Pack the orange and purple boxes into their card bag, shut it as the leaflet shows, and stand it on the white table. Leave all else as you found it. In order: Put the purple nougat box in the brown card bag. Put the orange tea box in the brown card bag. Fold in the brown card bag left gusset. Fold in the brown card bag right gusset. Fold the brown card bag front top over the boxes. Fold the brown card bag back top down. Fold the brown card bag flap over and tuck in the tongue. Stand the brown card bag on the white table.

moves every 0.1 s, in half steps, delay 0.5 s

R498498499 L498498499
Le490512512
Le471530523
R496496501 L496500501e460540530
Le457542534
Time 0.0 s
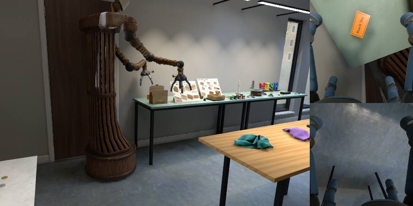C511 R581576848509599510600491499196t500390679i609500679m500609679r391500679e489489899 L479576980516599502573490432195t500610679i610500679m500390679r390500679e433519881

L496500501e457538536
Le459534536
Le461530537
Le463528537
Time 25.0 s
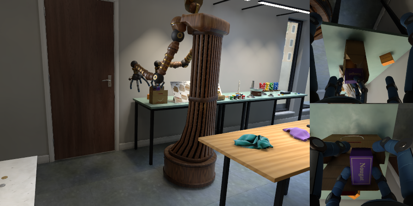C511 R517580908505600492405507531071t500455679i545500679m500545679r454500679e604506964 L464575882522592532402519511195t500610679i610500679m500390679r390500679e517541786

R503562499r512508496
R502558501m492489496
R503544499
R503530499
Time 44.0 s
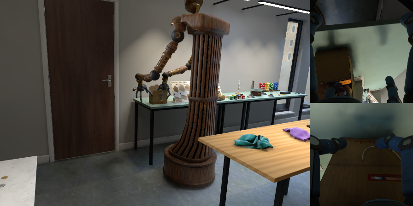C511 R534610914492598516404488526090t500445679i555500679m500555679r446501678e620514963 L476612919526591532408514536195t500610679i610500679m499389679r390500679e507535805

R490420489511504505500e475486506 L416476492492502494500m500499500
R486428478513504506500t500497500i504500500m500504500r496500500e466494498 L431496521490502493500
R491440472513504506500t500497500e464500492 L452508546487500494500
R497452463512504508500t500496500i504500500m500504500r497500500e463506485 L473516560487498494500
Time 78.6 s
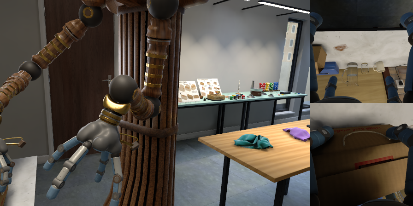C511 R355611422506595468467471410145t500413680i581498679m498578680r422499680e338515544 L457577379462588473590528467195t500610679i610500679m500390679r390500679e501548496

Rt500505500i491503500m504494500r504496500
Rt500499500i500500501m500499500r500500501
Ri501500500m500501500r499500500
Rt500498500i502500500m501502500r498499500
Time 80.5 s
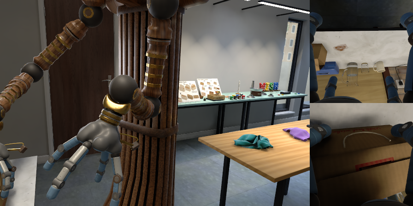C511 R356615422505594467467471410163t500409679i591500679m500591679r409500679e339516544 L457577379462588473590528467195t500610679i610500679m500390679r390500679e501548495

R553418524496500509500t500496500i505500500m500504500r496500500
R577438538492500516500m500503500
R592454545491500520500
R597464547491500520500e517522510
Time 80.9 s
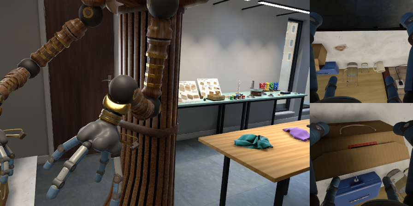C511 R356598423505594467467471410173t500404679i596500679m500596679r404500679e334510546 L457577379462588473590528467195t500610679i610500679m500390679r390500679e501548496

R599468548491500520500e518522499
R577476538493500515500
R538488518497500507500
hold
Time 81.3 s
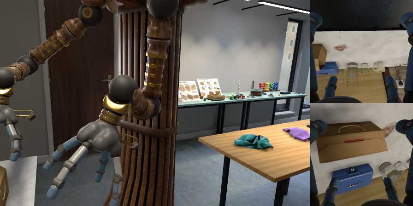C511 R365580427499593464469465411182t500399679i601500679m500601679r399500679e331508551 L457577379462588473590528467195t500610679i610500679m500390679r390500679e501548496

hold
hold
hold
hold
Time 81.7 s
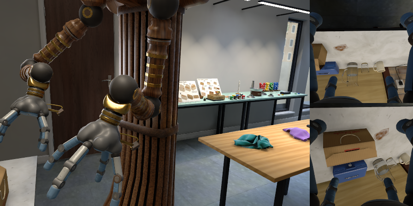C511 R383573437486589458475455414184t500398679i602500679m500602679r399500679e335512552 L457577379462588473590528467195t500610679i610500679m500390679r390500679e502549495

hold
hold
hold
hold
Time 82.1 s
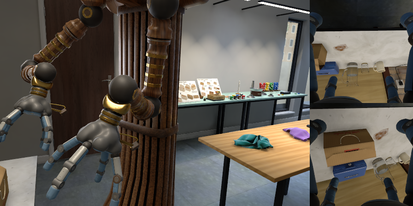C511 R384573437485589457475455414184t500398679i602500679m500602679r399500679e335513552 L457577379462588473590528467195t500610679i610500679m500390679r390500679e502548495

hold
hold
hold
hold
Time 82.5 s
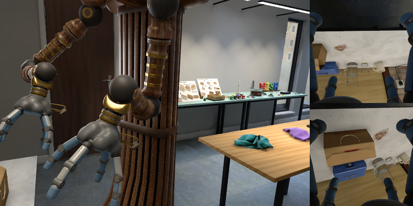C511 R384573437485589457475455414184t500398679i602500679m500602679r399500679e335513552 L457577379462588473590528467195t500610679i610500679m500390679r390500679e501548495

hold
hold
hold
hold
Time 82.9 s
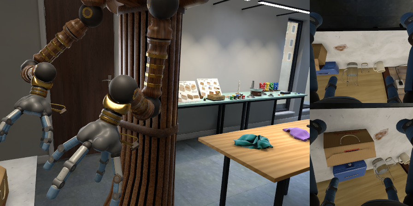C511 R384573437485589457475455414184t500398679i602500679m500602679r399500679e335513552 L457577379462588473590528467195t500610679i610500679m500390679r390500679e501548495

done
